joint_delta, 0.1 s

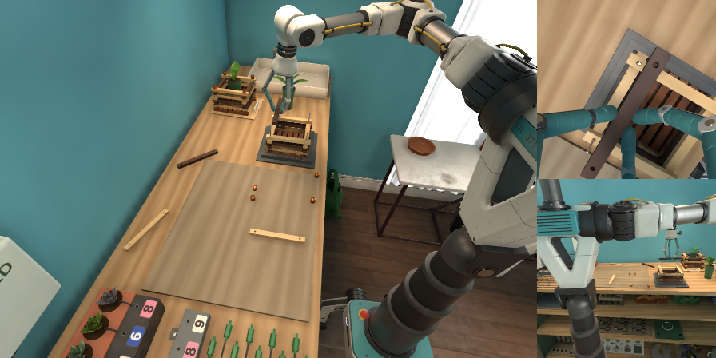R joints 109 79 -110 110 89 -86 -146, 500 -503 160, 6 -4 -100, -100 7 -6, 15, tips 0 -17 200, 9 8 198, -9 8 198. Torso joints 414. Base. Camera 461 407 721, 5 -70 -71, -99 -10 3

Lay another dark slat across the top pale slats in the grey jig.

R485489498487499530500485t500506498i497496499m503496499 B500500500
